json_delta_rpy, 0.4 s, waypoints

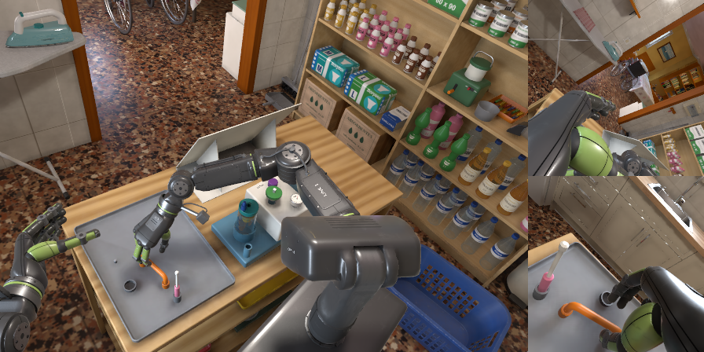R 503 -17 104, 0 4 -100, -2 100 4, 36, tips 15 21 124, 24 73 125, 6 72 125, -10 40 66, -21 39 60. L 482 163 433, 7 -100 0, -97 -7 25, 96, tips 15 12 123, 21 -106 124, 4 -106 125, -13 -107 122, -28 -104 102. Base. Camera -7 330 1060, 38 -60 -71, -75 -65 15

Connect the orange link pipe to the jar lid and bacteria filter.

{"right": {"position": {"x": -0.8, "y": 3.2, "z": -43.3}, "rotation": {"roll": -0.1, "pitch": 0.1, "yaw": 0.4}, "thumb": {"thumb_x": 0.1, "thumb_y": -0.5, "thumb_z": 0.0}, "index": {"index_x": 0.1, "index_y": 0.2, "index_z": 0.0}, "middle": {"middle_x": 0.0, "middle_y": 0.1, "middle_z": 0.0}, "little": {"little_x": -0.5, "little_y": -0.1, "little_z": 0.1}}, "left": {"position": {"x": 0.3, "y": 0.1, "z": -0.2}}}
